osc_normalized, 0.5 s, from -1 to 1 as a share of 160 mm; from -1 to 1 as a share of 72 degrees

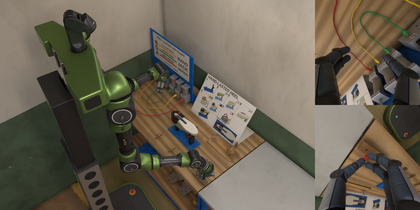R 459 -332 862, 9 19 -98, -77 64 5, 1, tips 0 -14 144, 12 9 146, -12 0 145. L 599 348 961, -6 7 -100, 79 62 0, 80, tips 0 49 146, 12 -48 147, -12 -48 147. Base. Camera -202 -1108 2506, 32 62 -72, 86 -51 -6

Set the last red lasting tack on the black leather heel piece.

[0.111, 0.634, 0.321, 0.009, 0.032, 0.142, 1.00, 0.000, 0.000, 0.000, 0.000, -0.008, -0.001, 0.000, -0.009, -0.003, 0.000, 0.000, 0.000, 0.000, 0.000, 0.000, -0.27, 0.000, 0.000, 0.000, 0.000, 0.000, 0.000, 0.000, 0.000, 0.000, 0.000, 0.000, 0.000]
